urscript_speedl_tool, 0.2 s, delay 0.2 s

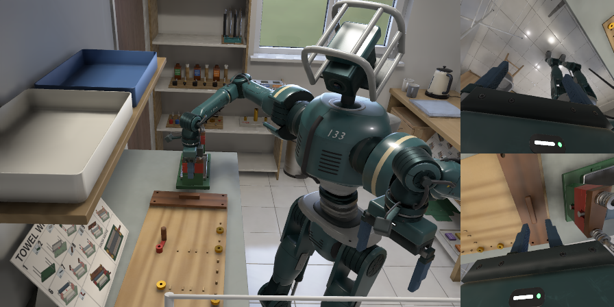R -116 751 1259, 1 100 0, 1 0 100, 32. L 322 517 555, 0 100 0, -53 0 85, 110. Base. Camera 887, 2 47 88, 100 -4 0

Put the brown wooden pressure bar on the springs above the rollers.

speedl(in_tool([0.003, -0.011, 0.046, 0.00, 0.00, 0.01]), a=5) # right
rq_move(180) # right
speedl(in_tool([0.000, 0.000, 0.000, 0.00, 0.00, 0.00]), a=5) # left
rq_move(0) # left
set_base([0.000, 0.000, 0.00])
